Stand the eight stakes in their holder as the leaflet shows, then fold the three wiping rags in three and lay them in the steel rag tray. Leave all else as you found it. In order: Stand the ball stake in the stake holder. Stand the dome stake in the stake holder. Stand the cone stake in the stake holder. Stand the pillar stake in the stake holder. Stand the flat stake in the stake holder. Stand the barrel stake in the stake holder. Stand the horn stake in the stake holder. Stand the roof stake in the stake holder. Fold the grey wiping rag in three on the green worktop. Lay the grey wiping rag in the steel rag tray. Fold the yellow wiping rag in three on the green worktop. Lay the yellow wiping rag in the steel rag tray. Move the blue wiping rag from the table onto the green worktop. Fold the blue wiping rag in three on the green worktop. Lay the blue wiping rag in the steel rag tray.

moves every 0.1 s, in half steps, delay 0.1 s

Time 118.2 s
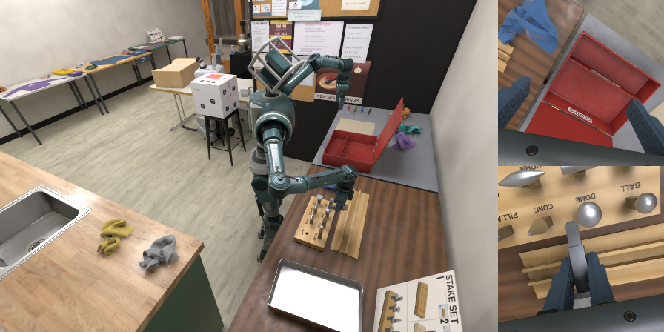C537 R587715442499600500546500589016e514648423 L617644572500600500513500599110e594603643

R461480493491498480500
R460484489488500478500
R465490484488502476500
R470496478488502474500
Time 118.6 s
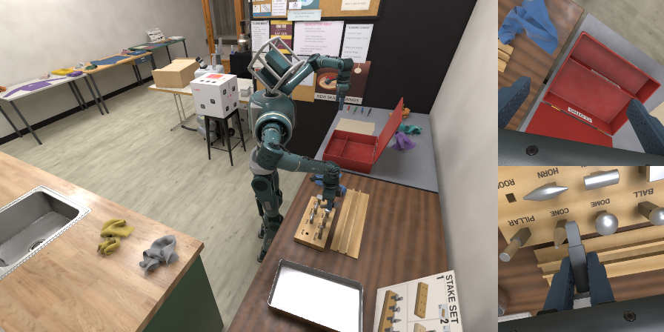C537 R579712440515599492545501589016e508615428 L618644573500600500513500599110e594603643

R474500478487500472500
R476502477485500473500
R474502479485500473500
R474502479485500473500
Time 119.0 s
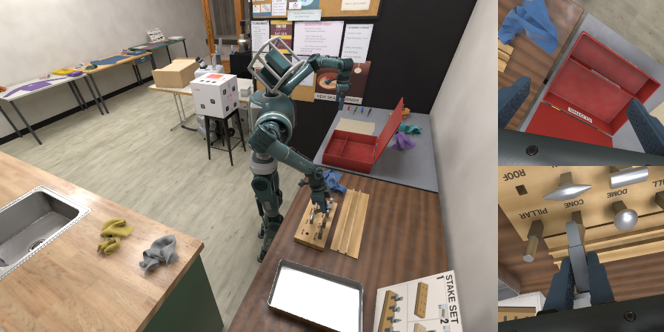C537 R573712435535592482546500589016e500608433 L617644573500600500513500599110e594603643

R474502478486500475500
R474502478486500475500
R474502479485500473500
R474504479485500473500
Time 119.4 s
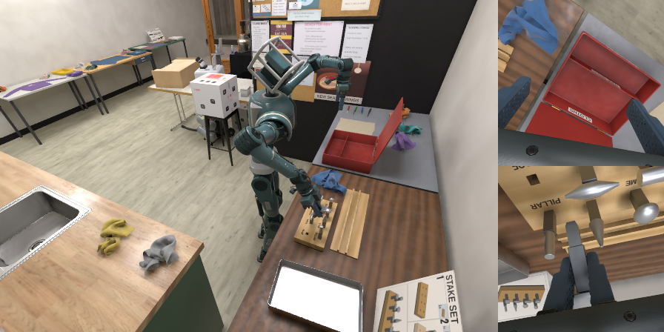C537 R567713430553580473545500589016e485614436 L617644573500600500513500599110e594603643

R475510483486500475500
R477518489488500476500
R480522493488500476500e441566527
R483526496488500478500
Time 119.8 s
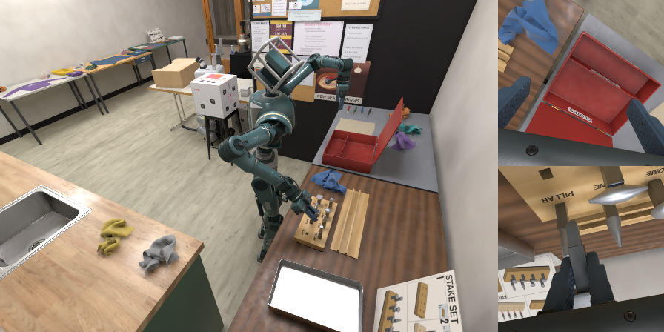C537 R562715427567565466546500589016e470628441 L617644573500600500513500599110e594603643

R485524497489500482500
R485522499490500484500
R487520499492500485500e460560541 Le500500500
R487520499493500487500e471548534
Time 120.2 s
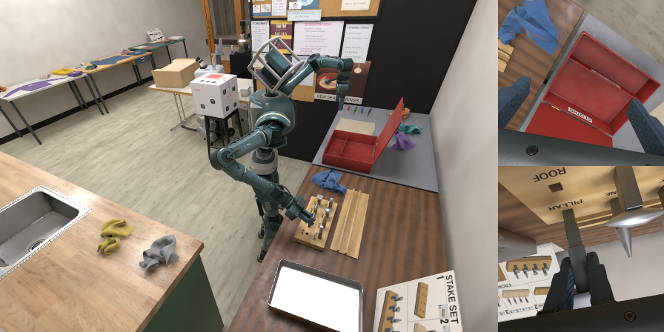C537 R559721426576552461546500589016e460643449 L617644573500600500513500599110e594602643

R483520488490502494500e529488466
R489516490492502494500e605434398
R503516505498498492500e618448401
R506518509500498492500e579490444
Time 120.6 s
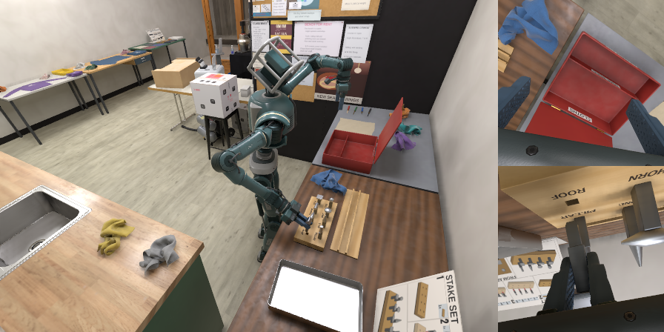C537 R556724424578546458547502588016e469638440 L617644573501600500513500599110e594602643

R499512502e547504472
R496508501e535500481
Re524498488
R502502500500500498500
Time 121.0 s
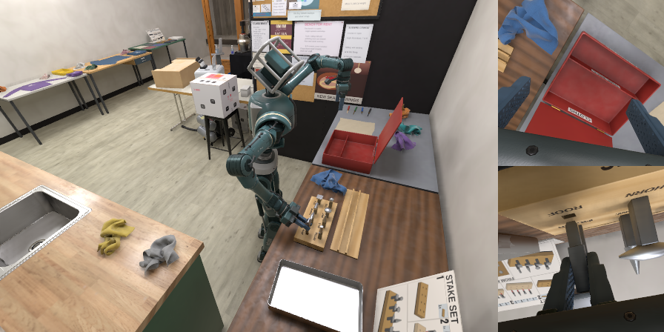C537 R556728426580543459546500589016e482637432 L617644573500600500513500599110e594603643

hold
hold
hold
R500502500500498500500
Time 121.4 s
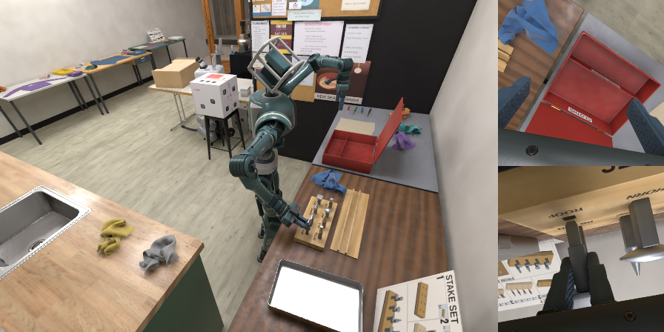C537 R557728426581542459546500589016e484637431 L617644573500600500513500599110e594602643

R500504498e509500496
R500504498e518498491
R500504500e518500491
R498506500e520502491
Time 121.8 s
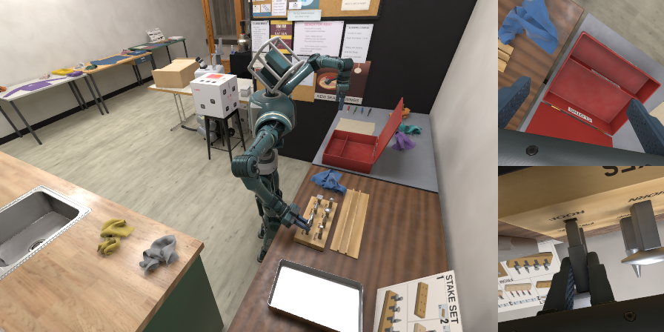C537 R557729426581542460545500589016e486637430 L617644572500600500513500599110e594602643

R500508500e522504490
R500508498e523508492
R500508500e522504490
R500508500
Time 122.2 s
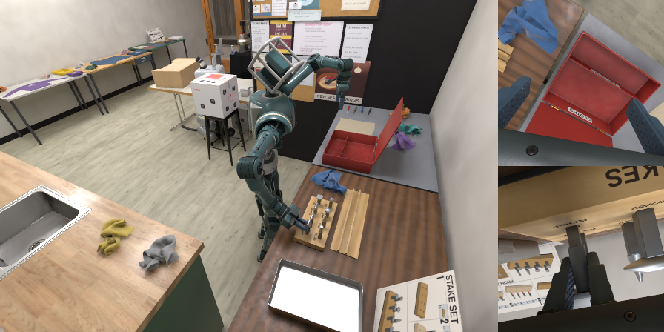C537 R557731425581542459545499589016e491638428 L617644573500600500513500599110e594603643

R500508500
R500510500
R500510500e523508494
R500510500e525508494
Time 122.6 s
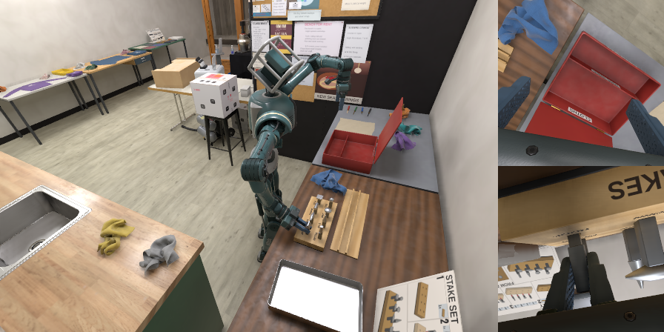C537 R557733425581542460545499589016e495639427 L617644573500600500513500599110e594602643

R500508500e519508495
R500508500e516508498
R500506500e516510496
R500504500e510506498
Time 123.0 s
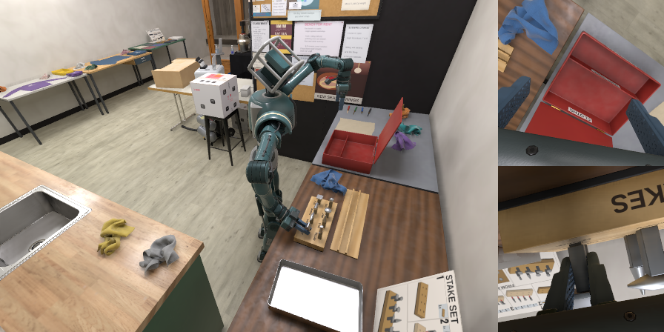C537 R557735426581542459545499589016e500641425 L617644573500600500513500599110e594602643

Re506504499
hold
hold
hold
R500500500500500500522
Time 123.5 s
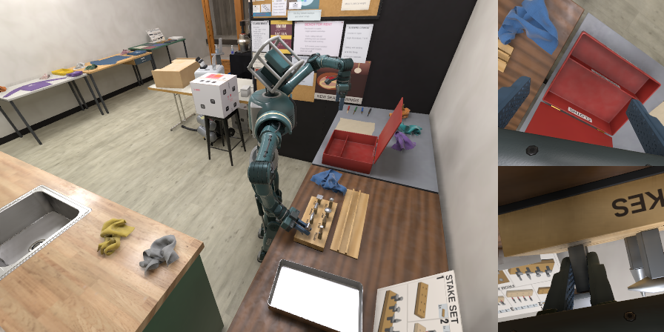C537 R557736426581542459545499589016e501641425 L617644573500600500513500599110e594602643

hold
hold
hold
hold
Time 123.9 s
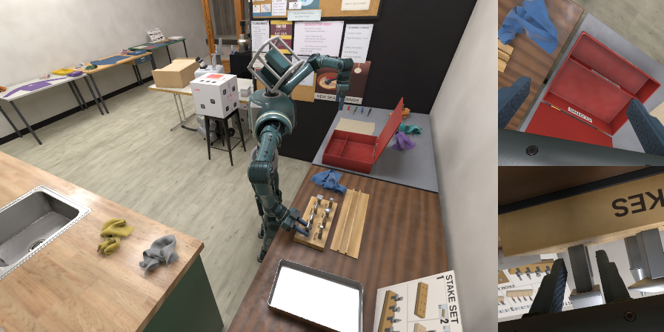C537 R557736426581542459545499589038e501641425 L617644573500600500513500599110e594602643

hold
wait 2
R492498502500500502500
R485496508501502504500
R480494511501502504500e496488501 Le498500500
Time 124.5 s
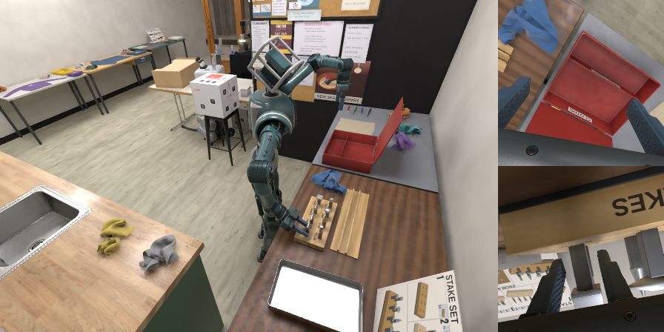C537 R556735426581543459545500589038e501641425 L618644573500600500513500599110e594602643

R477492514501500506500e497484503
R475494516504500509500
R478496518508500515500
R480500519511500520500
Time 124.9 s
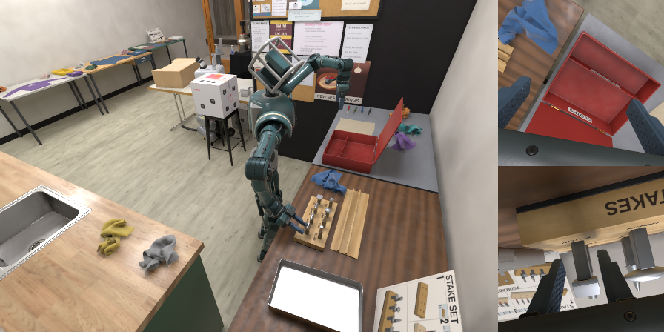C537 R550734430577551460546500589038e497636426 L617644573500600500513500599110e594602643

R482502521514500523500
R486500520515500527500
R490494517515500529500
R497488513515498529500
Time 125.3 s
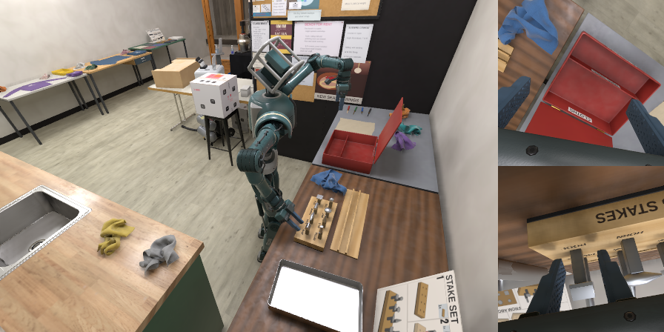C537 R547734434564569466546501589038e490626430 L617644573500600500513500599110e594602643

R501484512515498529500
R503480512517500529500
R504480509517500529500
R504480509515500529500
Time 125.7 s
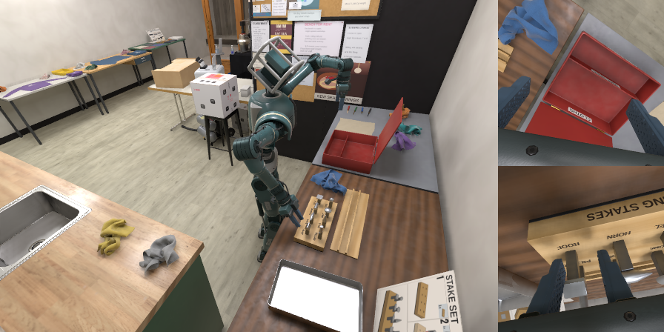C537 R547730436549583475545500589038e490618432 L617644573500600500513500599110e594602643

R504480509515500529500
R507478511515500529500
R511476512512500526500
R522468515511500520500
